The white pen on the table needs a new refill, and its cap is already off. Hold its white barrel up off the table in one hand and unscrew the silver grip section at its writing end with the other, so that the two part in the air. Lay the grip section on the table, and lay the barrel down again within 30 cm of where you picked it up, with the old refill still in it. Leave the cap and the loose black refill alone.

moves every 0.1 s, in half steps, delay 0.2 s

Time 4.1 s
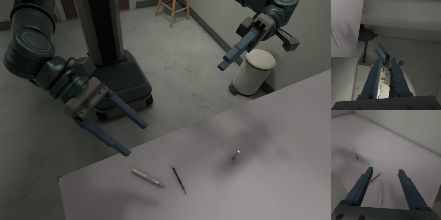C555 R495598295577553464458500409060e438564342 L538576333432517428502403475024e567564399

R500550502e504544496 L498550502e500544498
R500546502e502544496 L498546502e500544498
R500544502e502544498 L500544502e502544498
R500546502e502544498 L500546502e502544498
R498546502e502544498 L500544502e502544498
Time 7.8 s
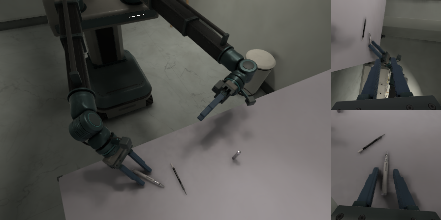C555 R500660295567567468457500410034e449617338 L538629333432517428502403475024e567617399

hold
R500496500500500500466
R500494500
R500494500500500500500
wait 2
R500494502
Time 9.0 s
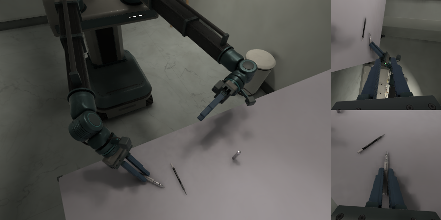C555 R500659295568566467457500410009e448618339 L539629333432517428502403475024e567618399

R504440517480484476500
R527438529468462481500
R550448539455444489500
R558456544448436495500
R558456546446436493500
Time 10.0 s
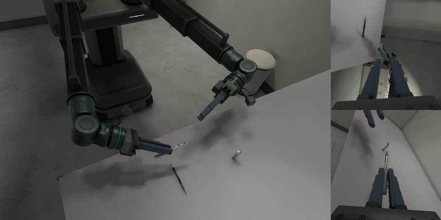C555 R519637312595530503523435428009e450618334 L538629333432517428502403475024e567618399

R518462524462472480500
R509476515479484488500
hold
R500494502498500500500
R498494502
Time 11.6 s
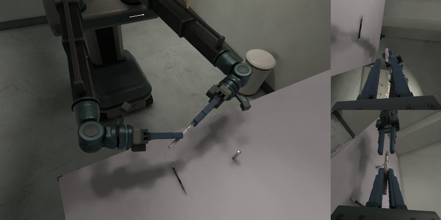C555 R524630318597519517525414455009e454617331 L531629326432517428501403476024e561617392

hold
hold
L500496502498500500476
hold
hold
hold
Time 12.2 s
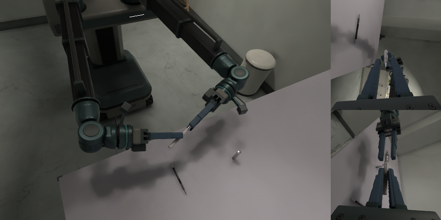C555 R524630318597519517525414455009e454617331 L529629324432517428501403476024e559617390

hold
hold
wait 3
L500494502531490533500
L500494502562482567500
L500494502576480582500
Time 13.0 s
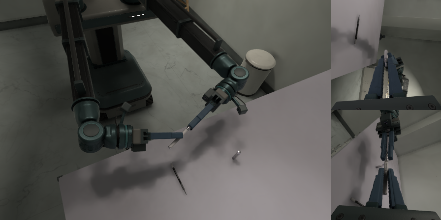C555 R524630318597519517525414455009e454617331 L529629323433517428503404474009e559617390

L500496502576480582500
L500496502574480580500
L500496502576480582500
L500496500576480582500
L500496500576478582500
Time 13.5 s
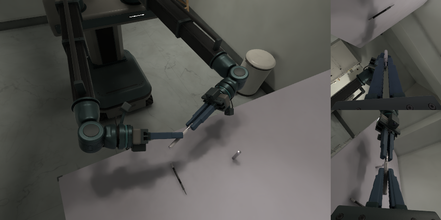C555 R524630318597519517525414455009e454617331 L529629324433517428565467432008e559617390

L500496500574478580500
L500496500576480580500
L502496500576480582500
L502496500576478582500
L502496500576478580500
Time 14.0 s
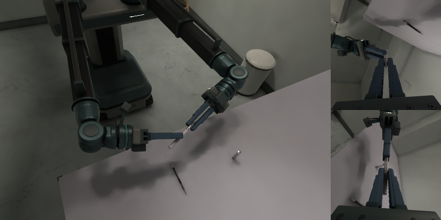C555 R524630318597519517525414454009e454617331 L529629324433517428563563456008e559617390

L502498500576480580500
L502498500576480582500
L502498500576478580500
L502498500576478580500
L502498500576480580500
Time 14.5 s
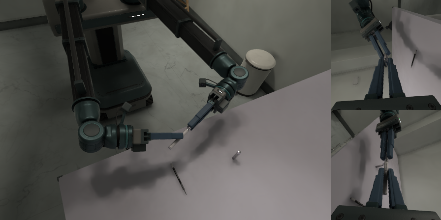C555 R524630318597520516525414455009e454617331 L529629324433517428491595531008e558617391

L502498500578480582500
L502498500576480580500
L502498502576480580500
L500498502576480580500
L500498500578480580500
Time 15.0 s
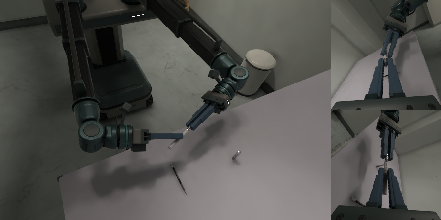C555 R524630318597520517525414455009e454617331 L529629324432517428436534569008e559617390

L500498500578480582500
L500498502576480580500
L500496502576480578510
L500496502576480580508
L500496502571480576500
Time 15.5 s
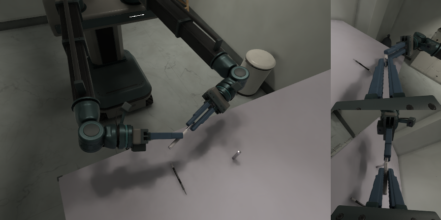C555 R524630318597520517525414455009e454617331 L529629324432517428437437545008e559617390

L500496502545488547500
L500496502516496518500
hold
L498496502
hold
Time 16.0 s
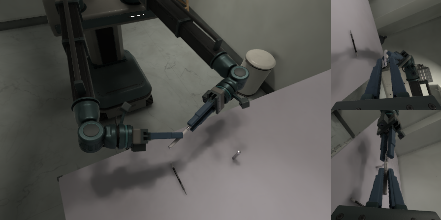C555 R524630318597519517525414455009e454617331 L529629324433517428470405506016e559617390

hold
hold
L500496502469508467500
L500496502436516433500
L500496502426520422500
L500496502424520420500
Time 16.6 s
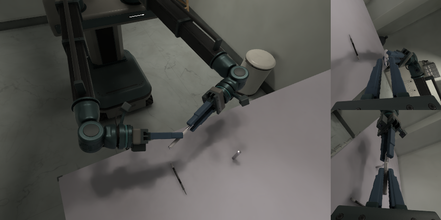C555 R524630318597519517525414455009e454617331 L529629324433517428449419528016e559617391

L500496500424520420500
L500496502422520418500
L498496502424520420500
L498494502424520420500
L500494500424520420500
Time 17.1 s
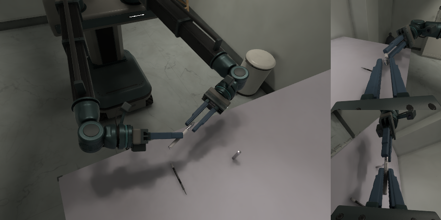C555 R524630318597519517525414455009e454617331 L529629324433518428428506569016e559617391

L500496502424520420500
L500496502422520418500
L500496502422520418500
L500496502424520420500
L500496502424520418500
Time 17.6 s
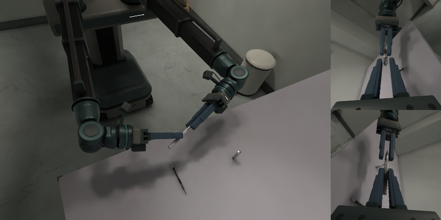C555 R524630318597519517525414455009e454617331 L529629324433518428478588542016e559617391

L500494502424520418500
L498494500424520420500
L498494500424520420500
L500494502424520420500
L500496502424520420500
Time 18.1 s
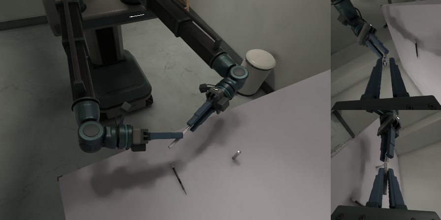C555 R524630318597519517525414455009e454617331 L529629324433517428551582473016e558617391

L500496502424520418500
L498496502424520420500
L500494502424520420500
L500494502422520418500
L500494502422520418500
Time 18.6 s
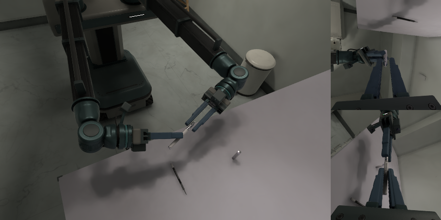C555 R524630318597519517525414455009e454617331 L529629324433517428573495431016e559617391

L498494502424520420500
L500496502424520420484
L500496502424520420500
L500496502429518424500
L498494502455512453500
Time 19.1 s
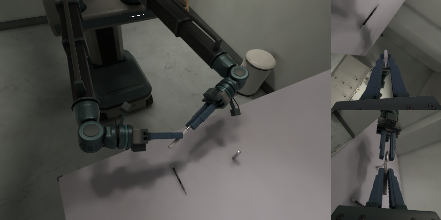C555 R524630318597519517525414455009e454617331 L529629324433517428523412458016e559617390

L498494502482504482500
hold
hold
hold
hold
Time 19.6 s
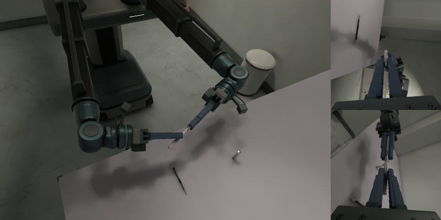C555 R524630318597519517525414455009e454617331 L529629324433517428501403476009e559617391

L500494502531492533500
L500494502562484567500
L500494500574480580500
L500494500576480582500
L500494502576480582500
L500494502576480582500
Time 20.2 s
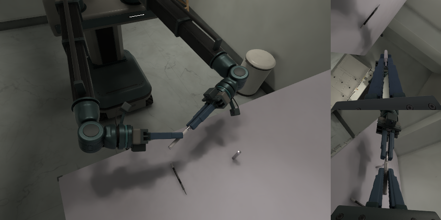C555 R524630318597519517525414455009e454617330 L529629324433517428551440438008e559617391

L500494502576478582500
L500496500576478582500
L500496500576480582500
L500496500576480582500
L500496500574478580500
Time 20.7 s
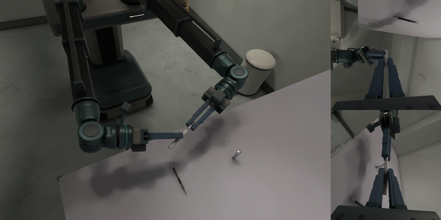C555 R524630318597519517525414455009e454617331 L529629324433517428572538442008e559617391

L500496500576478580500
L502496500576480580500
L502496498576480582500
L502496500576478580500
L502498500576478580500
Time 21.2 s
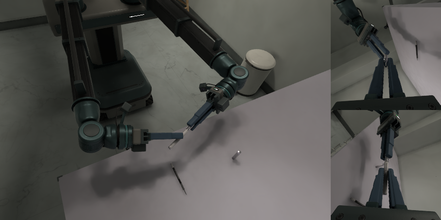C555 R524630317597520517525414455009e454617331 L529629324432517428522598503008e559617391

L502498500576480578500
L502498500576480580500
L502498500576478580500
L500498500578478580500
L500498500576480580500
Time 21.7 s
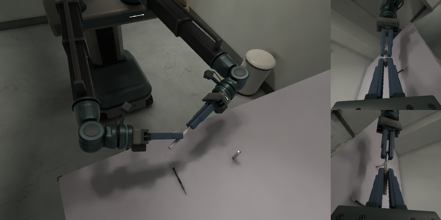C555 R524630318597520517525414455009e454617331 L529629324432517428450561562008e559617391

L500498500576480580500
L500498500576480580500
L500498500578480580500
L500498502576480580500
L500498502578480580510
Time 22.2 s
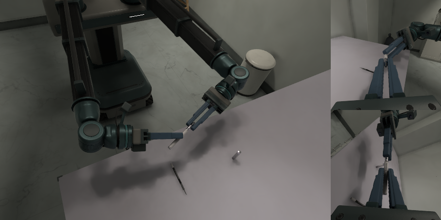C555 R524630318597520517525414455009e454617331 L529628324432517428430454555008e559617390

R500492502500500498500 L500498502578480580508
L500498500571482574500
L500496502543488547500
L498496502516494518500
hold
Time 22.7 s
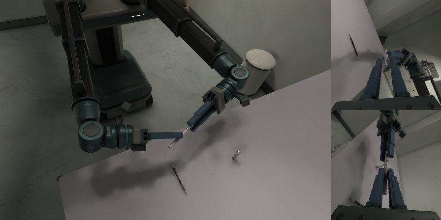C555 R524630318597519517525414455009e454617331 L529629324433517428468405507016e559617390

L498496502500500500500
hold
hold
L500496502469508467500
L500496502436518433500
L500494502424520420500
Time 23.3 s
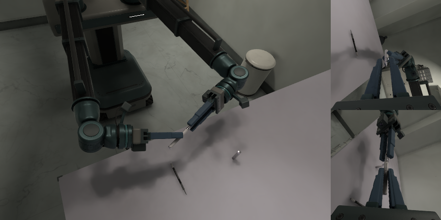C555 R524630318597519517525414455009e454617331 L529629324433517428461409514016e559617391

L500494500424520420500
L500496502424520420500
L500496502424520420500
L500496502422520418500
L500496502422520418500
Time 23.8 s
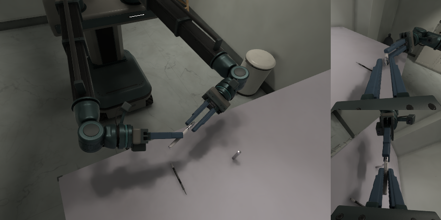C555 R524630318597519517525414455009e454617331 L529629324433518428427496568016e559617391

L498496502424520420500
L498496500424520420500
L500496500424520420500
L500494502424520418500
L500494502422520418500
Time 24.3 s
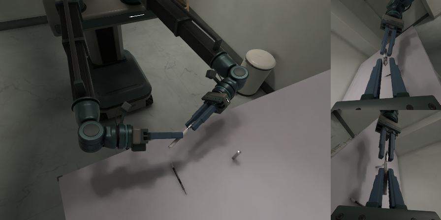C555 R524630318597519517525414455009e454617331 L529629324433518428464577553016e559617391

L500494502422520418500
L500496502424520418500
L500496502424520418500
L500494502424520418500
L498494502424520418500
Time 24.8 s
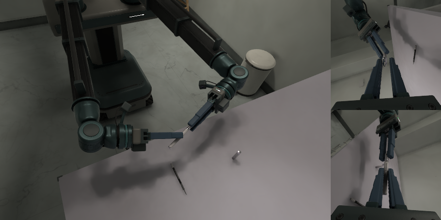C555 R524630318597519517525414455009e454617331 L529629324433518428538592487016e559617391

L498494502424520420500
L500494500424520420500
L500496500424520420500
L500496502424520420500
L500494502424520418500
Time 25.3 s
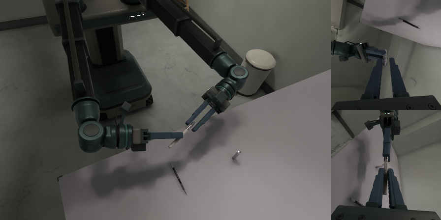C555 R524630318597519517525414455009e454617331 L529629324433517428574515435016e559617391

L500494502424520418500
L498494502424520418500
L498494502424520418484
L498494502424520418500
L500494502429518424500
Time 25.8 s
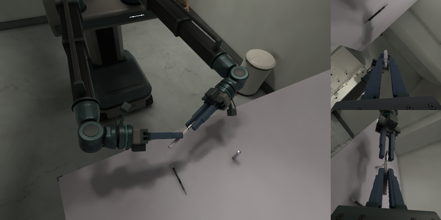C555 R524630318597519517525414455009e454618331 L529629324433517428537423448016e559618391

L500494502455512451500
L500494502484504482500
hold
hold
hold
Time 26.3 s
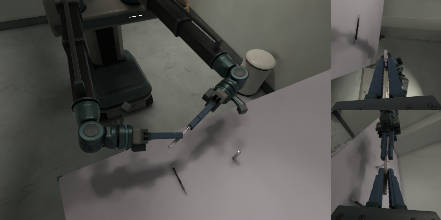C555 R524630318597519517525414455009e454618331 L529629324433517428501403476008e559618391

hold
L500494502531492533500
L500494502564484567500
L500494502576480580500
L500494502576480580500
L500494502576480580500
L500494502576480580500
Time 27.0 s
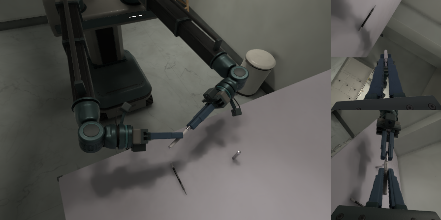C555 R524630318597519517525414455009e454618331 L529629324433517428546433442008e559618391

L500494502576480582500
R498494502 L500494502576480580500
L500494500576480580500
L502494500576480582500
L502494500576480580500
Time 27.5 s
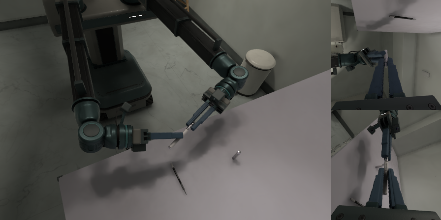C555 R524630318597519517525414455009e454618331 L529629324433517428574528438008e559618391

L502496500576478580500
L502496500576478580500
L502496500576480580500
L502496500576480580500
L502496500576478578500
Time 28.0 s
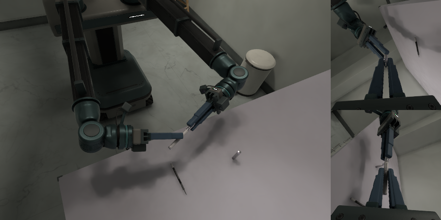C555 R524630318597519517525414455009e454618331 L529629324433517428528596496008e559618391

L502496500576478580500
L502496500578480580500
L502496500576480580500
L502496500576478578500
L502496502578478580500
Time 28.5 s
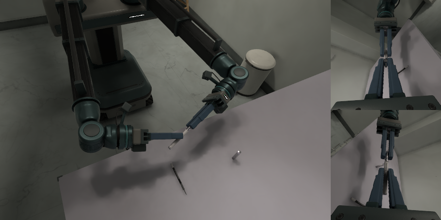C555 R524630318597519516525414455009e454618331 L529629324432517429456568558008e559618390

L502498502578480578500
L502498500576480578500
L502496500578480580500
L502496502578480580500
L500496502578480580510
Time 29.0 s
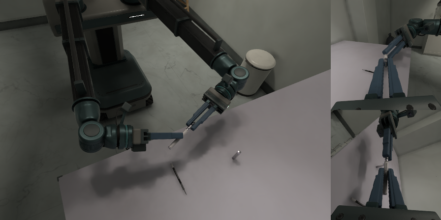C555 R524630318597519517525414455009e454618331 L529629324432517428427473563008e559618390

L500496502576480578508
L500496502571482574500
L500496502545488547500
L500496502518496518500
hold
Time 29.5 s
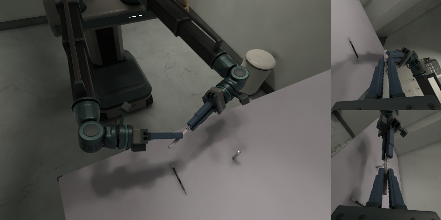C555 R524630318597519517525414455009e454618331 L529629324432517428467406510013e559618391

hold
hold
hold
L500494502467508464500
L500494502437516431500
L500496502426518420500
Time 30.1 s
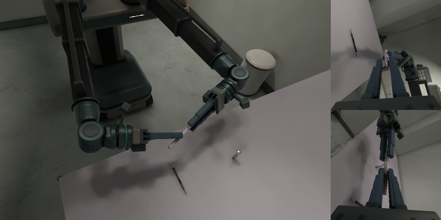C555 R524630318597519517525414455009e454618331 L529629324432517428461409515016e559618390

L500496502424520420500
L498494502424520420500
L498494502424520420500
L498494502424520418500
L500496502424520418500
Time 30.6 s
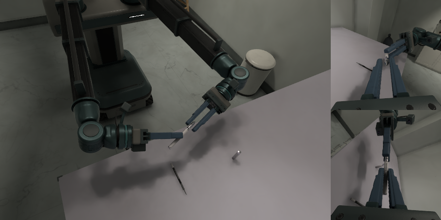C555 R524630318597519517525414455009e454618331 L529629324433517428426486566016e559618391

L500496500424520418500
L500494502424520418500
L500494502424520418500
L500494502424520418500
L500494500424520418500
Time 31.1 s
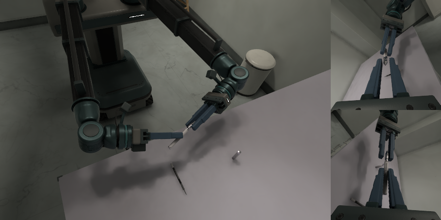C555 R524630318597519517525414455009e454618331 L529629324433517428464577552016e559618391

L500494502424520418484
L498494502424520420500
L498494502429518424500
L500494502457510451500
L500496502484504480500
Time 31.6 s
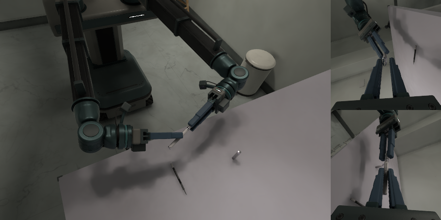C555 R524630318597519517525414455009e454618331 L529629324433517428536592488009e559618391

hold
hold
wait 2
L500496502533492534500
L500498502564484567500
L500498502576480580500
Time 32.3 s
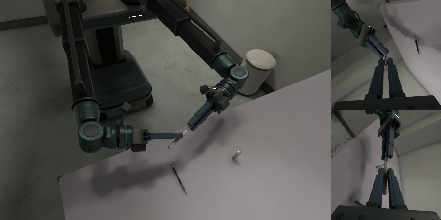C555 R524630318597519517525414455009e454618331 L529629324433517428541589482009e559618391

L500496502578480580500
L500496502578480580500
L500496502578480582500
L500496502578480582500
L500496502578480580500
